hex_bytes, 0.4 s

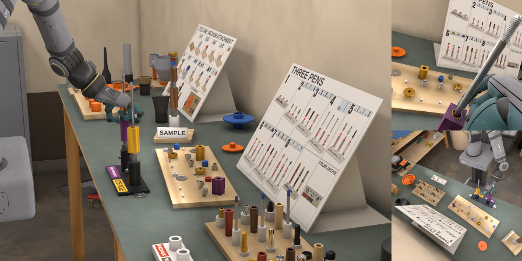R -174 429 1550, 14 93 35, 95 -2 -32, 20, tips 14 16 90, 14 62 92, 5 37 59. Base. Camera 1339, 0 28 96, 100 1 0

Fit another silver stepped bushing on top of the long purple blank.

82980179D800800800C068008008008017F2801800801819800800800
